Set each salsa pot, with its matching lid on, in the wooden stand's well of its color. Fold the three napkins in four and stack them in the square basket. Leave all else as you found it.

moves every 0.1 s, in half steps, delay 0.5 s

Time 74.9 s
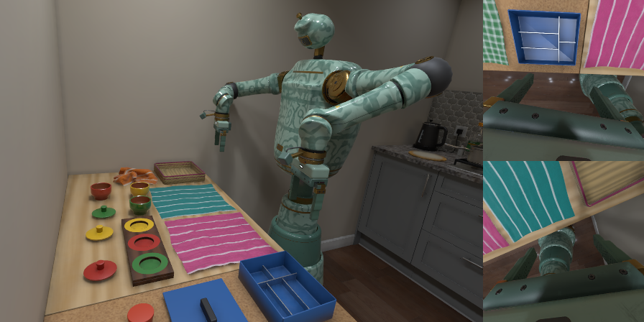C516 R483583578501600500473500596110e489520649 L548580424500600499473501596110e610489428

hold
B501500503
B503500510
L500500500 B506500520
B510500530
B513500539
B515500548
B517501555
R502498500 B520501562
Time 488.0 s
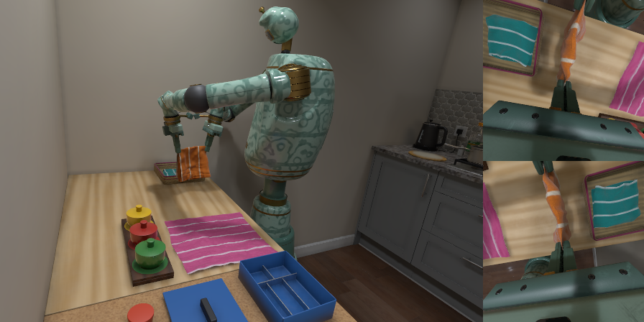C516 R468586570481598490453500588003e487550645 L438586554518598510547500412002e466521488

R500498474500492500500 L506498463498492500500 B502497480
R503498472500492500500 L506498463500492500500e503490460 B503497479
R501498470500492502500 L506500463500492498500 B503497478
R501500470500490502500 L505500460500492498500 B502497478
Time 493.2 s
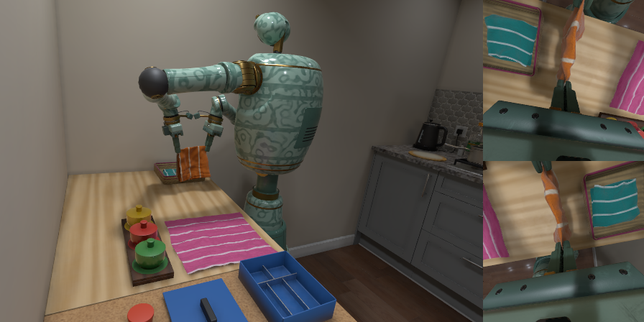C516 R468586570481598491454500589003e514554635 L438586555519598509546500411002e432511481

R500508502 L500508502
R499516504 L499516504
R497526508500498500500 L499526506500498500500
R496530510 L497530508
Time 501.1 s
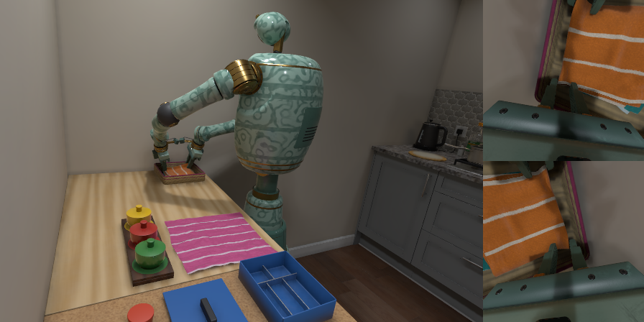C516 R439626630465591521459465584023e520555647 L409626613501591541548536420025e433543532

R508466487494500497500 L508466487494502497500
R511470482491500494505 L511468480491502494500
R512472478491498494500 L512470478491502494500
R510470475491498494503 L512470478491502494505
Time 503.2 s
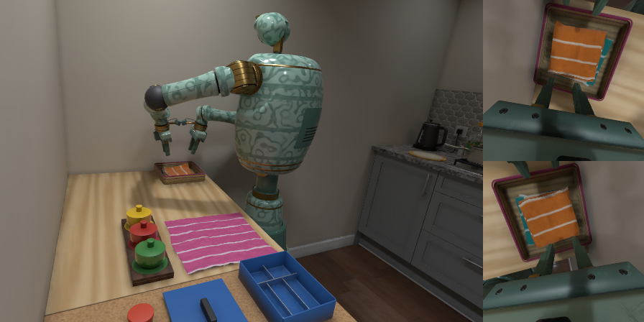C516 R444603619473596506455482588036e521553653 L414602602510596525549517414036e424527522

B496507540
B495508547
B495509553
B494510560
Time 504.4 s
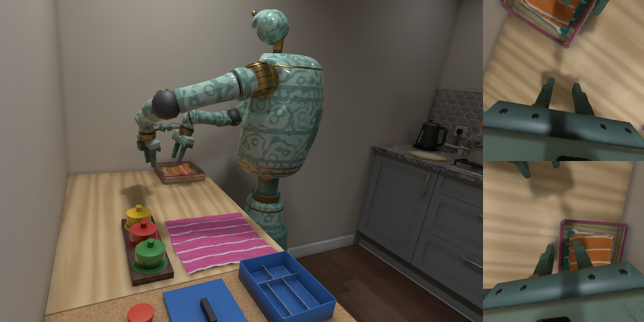C516 R433602578473596497431482570036e493553632 L409602553502596527572517433036e445527476

B492514581
B492513579
B492512576
B492512573
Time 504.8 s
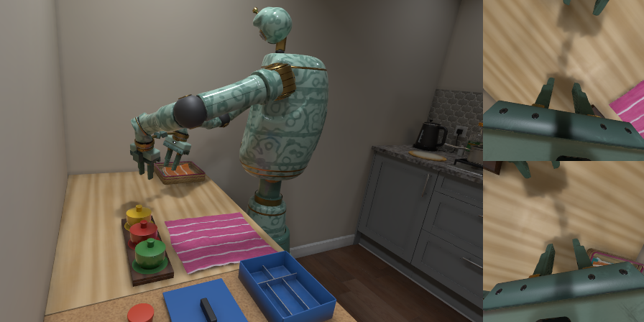C516 R433602541475596490414482549036e478553612 L417602511495596527588517455036e469527449

B493512569
B494510563
B495509558
B495509552
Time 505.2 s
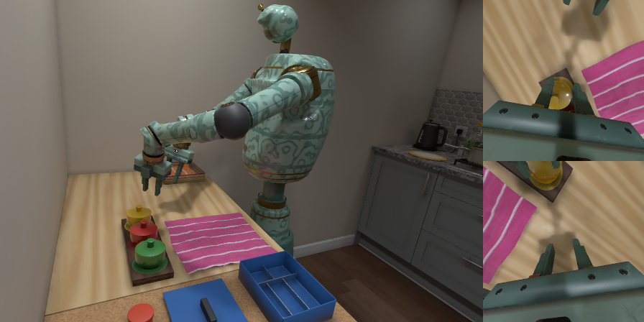C516 R442602508478596484405482526036e469553588 L434602475488596525596517478036e500527428

B496508545
B496506538
B497505531
B498504523
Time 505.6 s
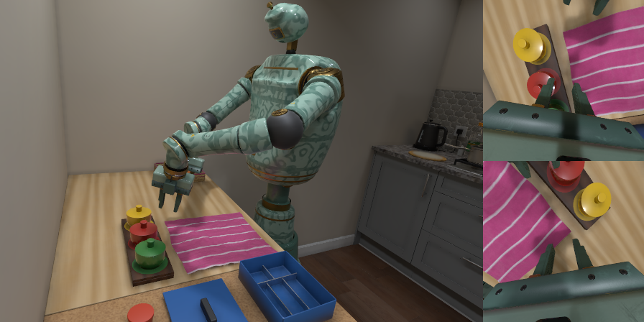C516 R456602483482596480402482506036e465553566 L455602449483596522598518499036e530527417

B499502514
B500501506
hold
hold
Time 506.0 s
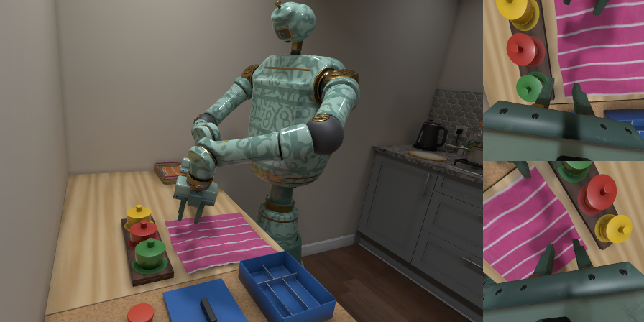C516 R469602467485596478402482492036e466553552 L472602434480596519598518513036e550527413

hold
hold
R495504505502502498500 L500504498498494498500
R486512512505504497500 L499512496499486496500
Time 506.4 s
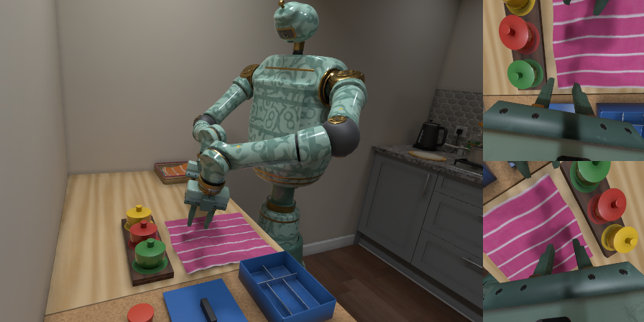C516 R473602463486596477402482487036e466553546 L478602429479596518597518517036e558527412

R479518519505508497500 L499518494499478494500
R474520522505510495500 L499520494497474491500
R472522524507510493500 L499522492498472489500
R472524524507508493500 L497522491498470489500
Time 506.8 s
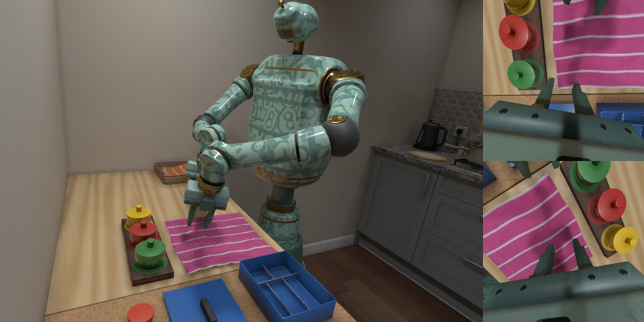C516 R473603463486596477402483487036e466553546 L478602429480596518597517518036e557527412

R472524524507508495500 L497524491495470491500
R472522522507510495500 L499522492495472491500
R474522522507510495500 L501522492497472491500
R474522524507510493500 L499522492497470491500
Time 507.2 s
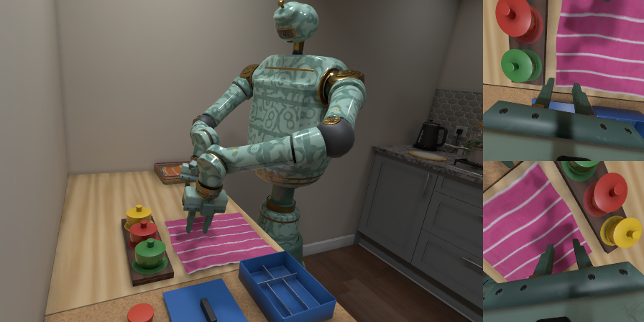C516 R468607467488598482401487492036e465553549 L478607428482598513593512534036e555528413

R472522524507508493500 L499524492498470489500
R472522524507508495500 L499524492498472489500
R472522522507510495500 L499522494497472491500
R472522522507510495500 L499520492495472491500
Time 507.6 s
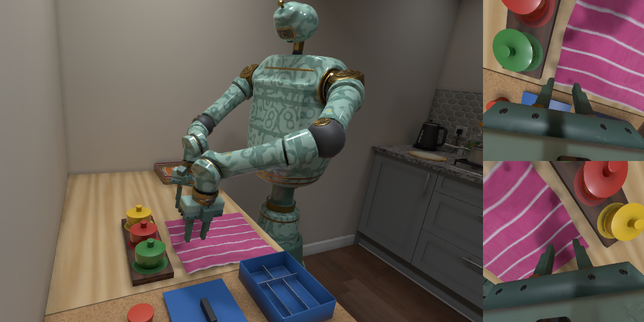C516 R462612472491599488400491499036e464554551 L477612426487599507584507554036e551529415

R474520520507508495500 L499520492495474491500
R476520520507508495500 L499518494497476491500
R483514515505506497500 L501514496499482494500
R488508510502504498500 L500510498499488496500
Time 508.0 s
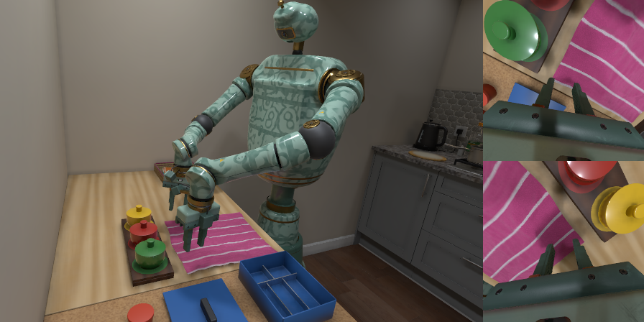C516 R456616476495600493400495504036e463554552 L477617424492600504572503569036e547532419

hold
L502500500500498500500
hold
hold
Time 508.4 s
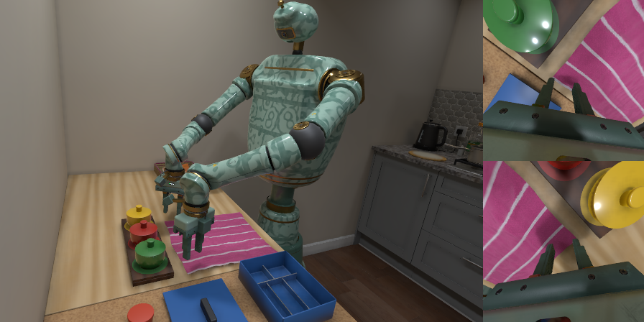C516 R450622481499600499401500511036e463553552 L477621422499600501556500583036e542534423

R500508502 L500506498
R497516504 L501514496
R497524504502500500500 L501524496
R497528504 L499528494
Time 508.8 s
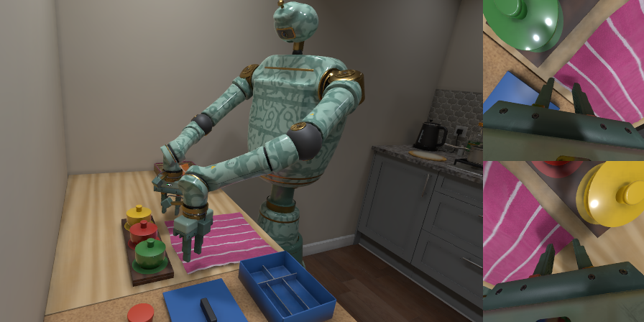C516 R449622482500600500401500513036e463553552 L477622422500600500552500585036e541534424

R497528504 L499530494
R495526503 L501526494498500502500
R497520504 L501518496
R498512502 L503512496
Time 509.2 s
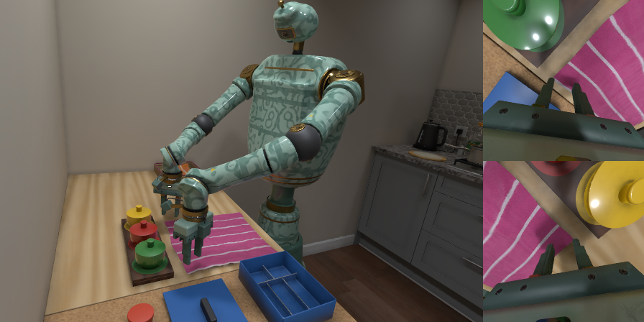C516 R448625482500600500401500513036e463553552 L477625421500600500552499585036e540535425

hold
R500500500 L500502500
hold
hold
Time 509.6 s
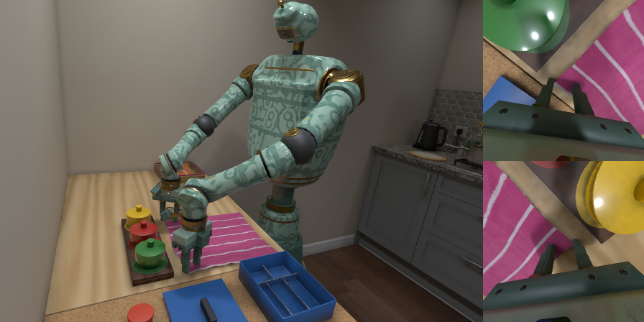C516 R448631483500600501401500513036e465554550 L477631420500600500552500585036e539539429

hold
R502502500 L500500500
R502504500 L500502500
R500504500 L500504502
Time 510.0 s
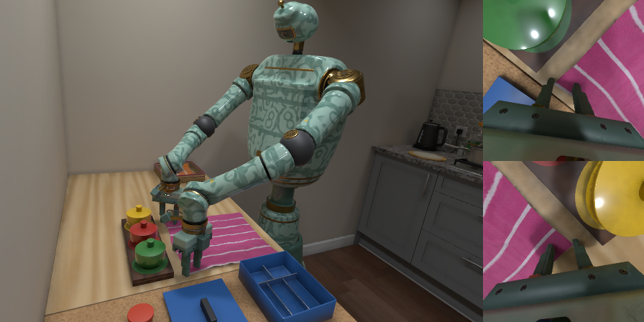C516 R447632483500600500401500512036e466554549 L477632419500600500552501585036e538540430

R500504500 L500506502
R500504500 L502506500
R500506500
R500506500
hold
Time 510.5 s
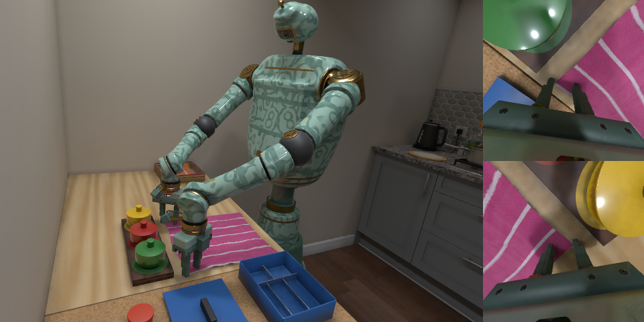C516 R447633483500600500401500513036e466555549 L477633419500600500552501585036e538540430

hold
hold
hold
R500504502500502500500
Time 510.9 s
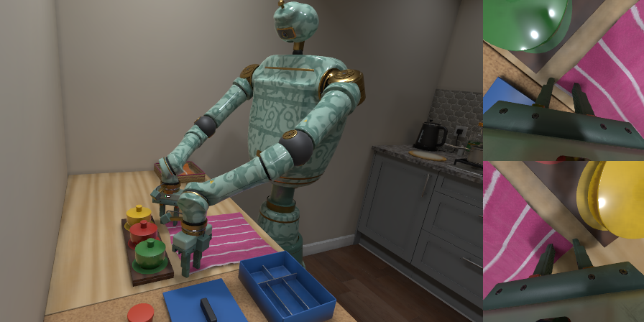C516 R448634483500600500401500512036e467554548 L477633419500600500552501585036e538541431

R500504502500502498500 L502504502502500498500
R500504500500500498495 L502504502502500498495
hold
L502506500
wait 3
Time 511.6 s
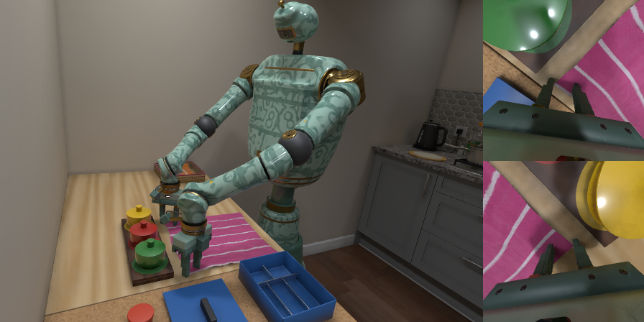C516 R448634483501600500401501513034e467554548 L477633419500600501552499585036e537541431

R502504502500500500497 L502504500500500500497
R502506502500500500497
hold
R500504502 L500506498
R500504502500500498496 L500506498498500500496
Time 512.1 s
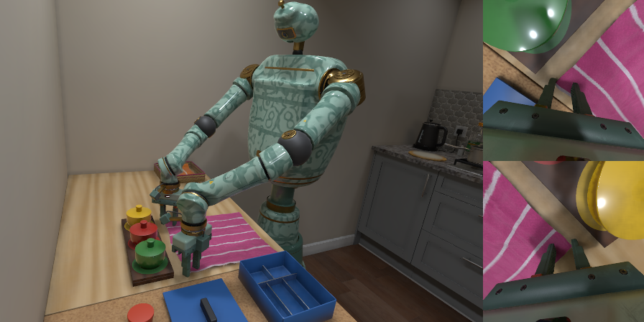C516 R447634483501600500401501513031e467554548 L477633419501600501552499585031e537541431

hold
hold
L502504498
R500506502500500500496 L502504498500500500496
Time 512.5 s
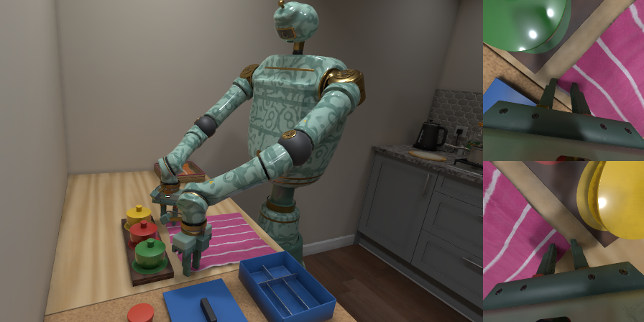C516 R448634483501600500401501513028e467554548 L477633420501600501552499585028e537541431

hold
L502506498
R500504502
R500504502502500500496 L502506498500500500496
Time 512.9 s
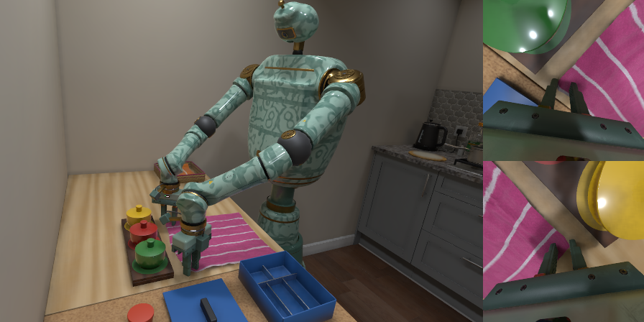C516 R448634483501600500401501513024e467554548 L477633420501600501552499585024e537541432

hold
hold
R500506502
R500506502500500500496 L502504498498500502496
hold
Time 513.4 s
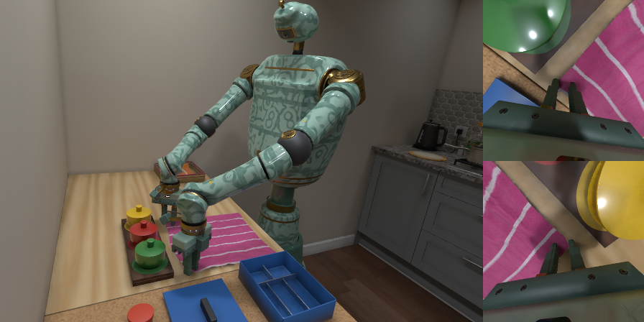C516 R448634483501600500401501513020e467554548 L477633420501600501552499585020e537541432

L501506496
R499504504
R500504502500500500497 L503506496500500500497
R500504502500500500497 L503506496500500500497
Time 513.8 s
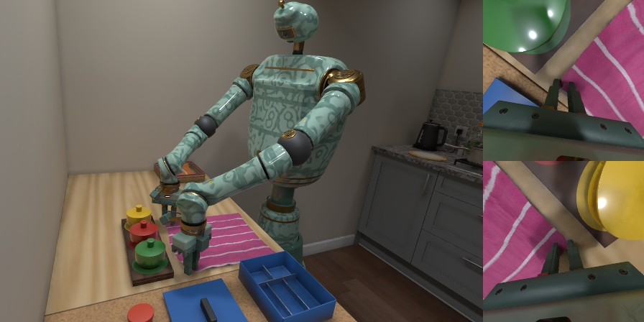C516 R448634483501600500401501513017e467554548 L477633420501600501552498585017e537541432

R500506502
hold
R499506504502500500495 L503504496498500500495
R499504504502500500495 L503506496498500500495
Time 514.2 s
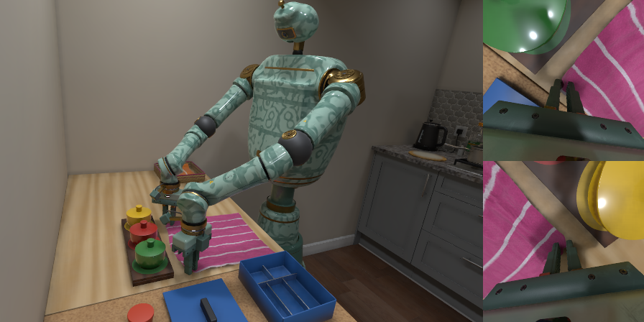C516 R448634483501600500401501513011e467554548 L477633420500600501552499585010e537541431

hold
hold
R500506502
hold
hold
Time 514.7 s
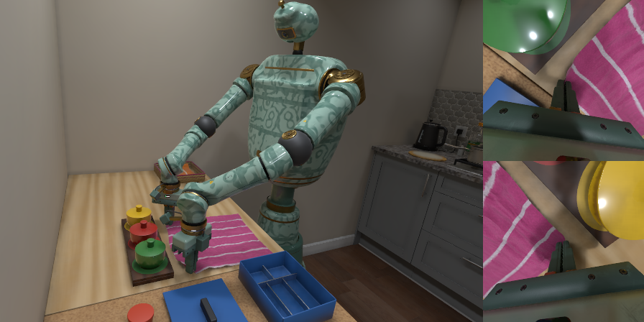C516 R448634483501600500401501513001e467554548 L477633420500600501552499585002e537541431

hold
hold
R499504504
hold
L505504497
R500506502
L503506496
hold
R499504504
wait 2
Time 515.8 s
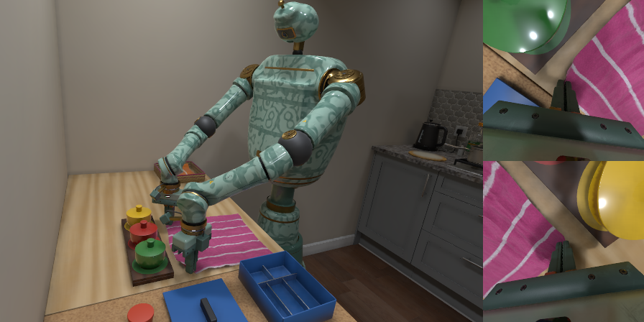C516 R448634483501600500401501513001e467554548 L477633420500600501552499585002e538541431

R500506502
hold
hold
hold
hold
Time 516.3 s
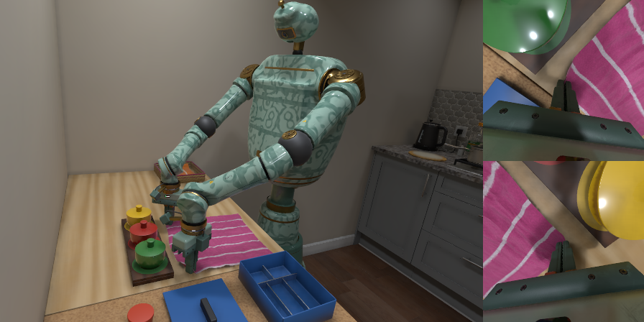C516 R448634483501600500401501513001e467554548 L477633420500600501552499585002e537541431

R499504504
hold
hold
R500506502
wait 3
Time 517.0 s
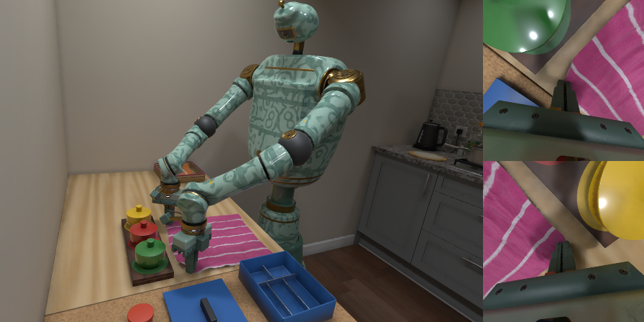C516 R448634483501600500401501513001e467554548 L477633420500600501552499585002e537541431

hold
R499504504
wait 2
R500506502
hold
L503504496
hold
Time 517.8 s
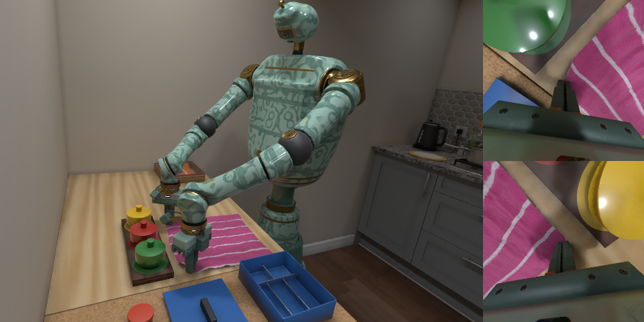C516 R448634483501600500401501513001e467554548 L477633420500600501552499585002e537541431

L502506498
R499504504
hold
hold
R500506502
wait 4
R499504504
hold
hold
R500506502
L503504496
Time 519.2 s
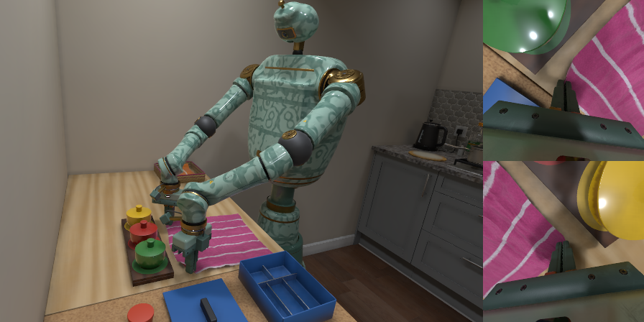C516 R448634483501600500401501513001e467554548 L477633420500600501552500585002e537541431

hold
L503506496
R499504504
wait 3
R500500502 L504502499
R500496502 L504498499
R502492502 L504492499
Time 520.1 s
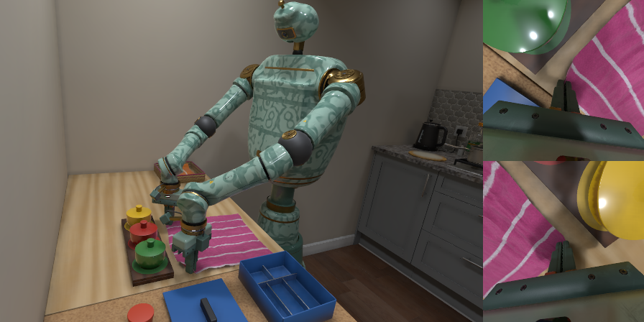C516 R448634483501600500401501513001e467554548 L477633420500600501552499585002e537541431

R504488501 L504488501498500500500
R504488501500500502500 L502488502
R502490500 L500492502
L500496500
hold
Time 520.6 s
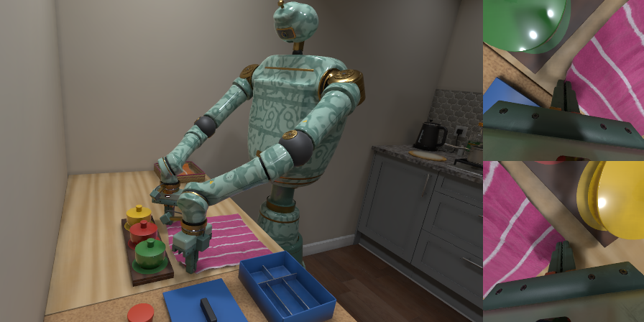C516 R448633483501600501401501513001e467555548 L477633419500600501552499586002e538541430

R500500500
hold
R502500500500500500510
R506498499
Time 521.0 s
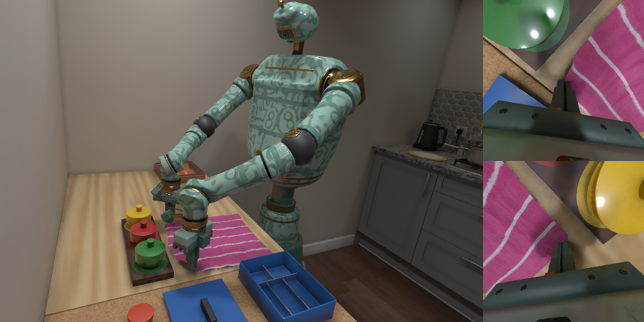C516 R448631483500600500401500513001e466555550 L477631420500600500552500586002e539540429

R510496500500500500527
R512496500
R514496498498500500507
R512498498
R508498499
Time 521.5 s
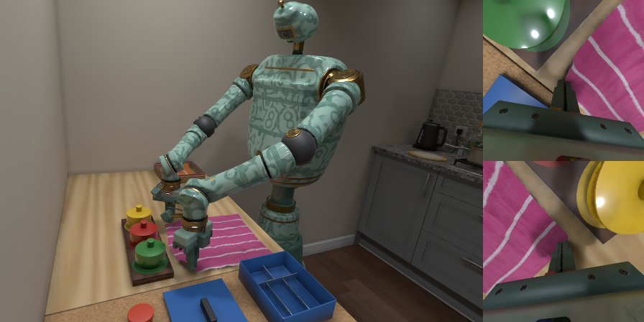C516 R448631483500600500401500513011e466555549 L477630420500600500552500586002e539539429

hold
R502500500
hold
hold
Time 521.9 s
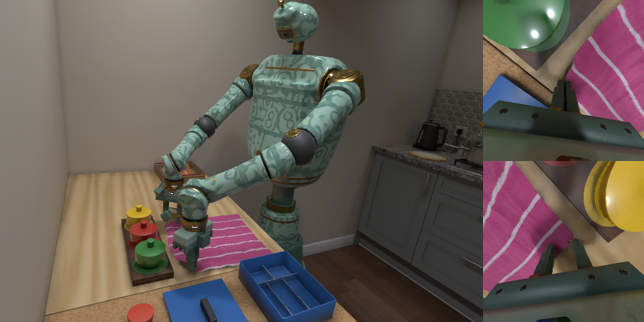C516 R451630482500600500401500513035e466555550 L477631420500600500552500586002e539539429

hold
R494498501500500500505
R486498500500500500509
R482498499
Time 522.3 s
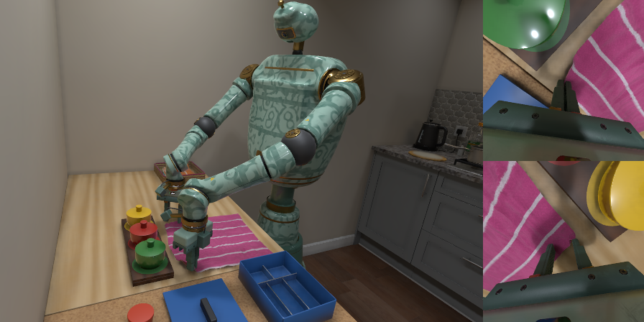C516 R452630482500600500401500513035e466556551 L477631420500600500552500586002e539539429

R486498500
R492498501
hold
hold
R500504500502500502497
